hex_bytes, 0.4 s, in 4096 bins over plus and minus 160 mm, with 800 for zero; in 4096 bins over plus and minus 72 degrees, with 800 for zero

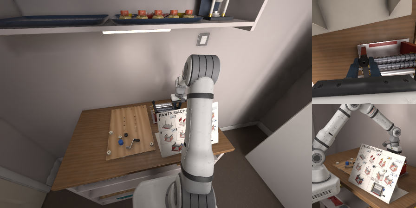R 164 608 636, -1 100 0, -99 -1 -15, 25. Base. Camera 1608, 0 67 74, 100 0 0

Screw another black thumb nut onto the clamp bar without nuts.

80380680280E7F957BA29800800800
